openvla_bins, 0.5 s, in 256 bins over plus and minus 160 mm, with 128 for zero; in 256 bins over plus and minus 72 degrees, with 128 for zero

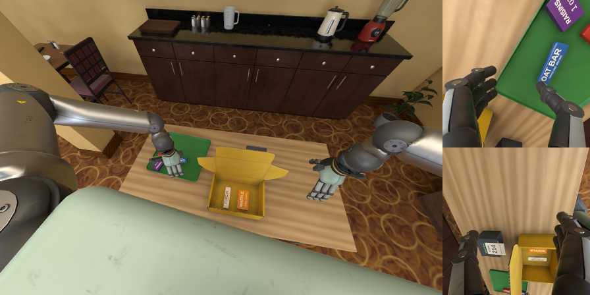R 375 126 595, 2 44 90, -17 89 -43, 126, tips 0 -75 145, 23 74 147, 0 74 147, -23 74 147. L -232 101 780, 1 56 83, -23 -81 54, 66, tips 0 43 145, 23 -41 147, 0 -41 147, -23 -41 147. Base. Head 16 56. Camera 803, 0 -56 -83

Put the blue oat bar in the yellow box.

128 128 128 128 128 128 255 128 128 128 128 128 128 128 128 128 128 128 128 102 86 176 128 138 143 134 128 128 128 128 128 128 128 128 128 128 128 128 128 128 128 128 128
